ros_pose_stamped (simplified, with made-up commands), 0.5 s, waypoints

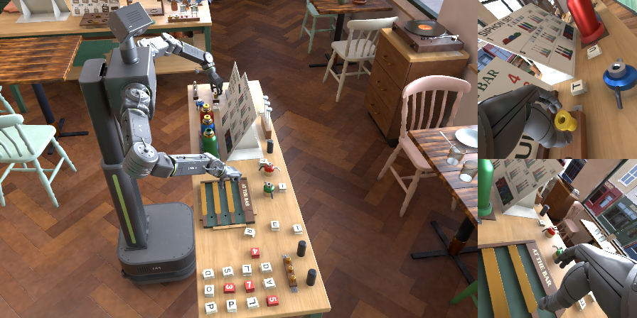R 411 -340 150, 0 0 -100, 87 49 1, 62, tips 13 2 105, 20 77 105, 5 77 105, -8 34 55, -18 33 50. L 422 528 62, 0 -1 -100, -57 82 -1, 42, tips 12 -12 104, 20 -66 106, 5 -67 105, -8 -34 55, -18 -33 50. Base. Camera 308 -1495 1312, 9 74 -66, 99 -13 -1
right_pose: {position: {x: 0.4113, y: -0.3395, z: 0.1499}, orientation: {x: 0.503, y: 0.865, z: 0.003, w: 0.000}}
right_gripper: {position: 0.0621}
right_thumb: {thumb_x: 0.0125, thumb_y: 0.0019, thumb_z: 0.1046}
right_index: {index_x: 0.0203, index_y: 0.0766, index_z: 0.1053}
right_middle: {middle_x: 0.0048, middle_y: 0.0765, middle_z: 0.1052}
right_ring: {ring_x: -0.0084, ring_y: 0.0338, ring_z: 0.0552}
right_little: {little_x: -0.0181, little_y: 0.0329, little_z: 0.0503}
left_pose: {position: {x: 0.4223, y: 0.5278, z: 0.0618}, orientation: {x: -0.301, y: 0.954, z: -0.004, w: 0.001}}
left_gripper: {position: 0.0422}
left_thumb: {thumb_x: 0.0123, thumb_y: -0.0117, thumb_z: 0.1045}
left_index: {index_x: 0.0203, index_y: -0.0661, index_z: 0.1057}
left_middle: {middle_x: 0.0054, middle_y: -0.0668, middle_z: 0.1053}
left_ring: {ring_x: -0.0079, ring_y: -0.0338, ring_z: 0.0552}
left_little: {little_x: -0.0176, little_y: -0.0328, little_z: 0.0499}
base: {forward: 0.0000, left: 0.0000, turn_left: 0.000}

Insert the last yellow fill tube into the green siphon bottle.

right_gripper: {position: 0.0627}
right_thumb: {thumb_x: 0.0126, thumb_y: 0.0020, thumb_z: 0.1047}
right_index: {index_x: 0.0203, index_y: 0.0768, index_z: 0.1053}
right_middle: {middle_x: 0.0047, middle_y: 0.0767, middle_z: 0.1053}
right_ring: {ring_x: -0.0084, ring_y: 0.0338, ring_z: 0.0545}
right_little: {little_x: -0.0178, little_y: 0.0330, little_z: 0.0504}
left_pose: {position: {x: 0.4224, y: 0.5278, z: 0.0613}, orientation: {x: -0.301, y: 0.954, z: -0.003, w: 0.001}}
left_gripper: {position: 0.0256}
left_thumb: {thumb_x: 0.0124, thumb_y: -0.0193, thumb_z: 0.1045}
left_index: {index_x: 0.0203, index_y: -0.0547, index_z: 0.1057}
left_middle: {middle_x: 0.0054, middle_y: -0.0583, middle_z: 0.1053}
left_ring: {ring_x: -0.0080, ring_y: -0.0338, ring_z: 0.0552}
left_little: {little_x: -0.0179, little_y: -0.0334, little_z: 0.0493}
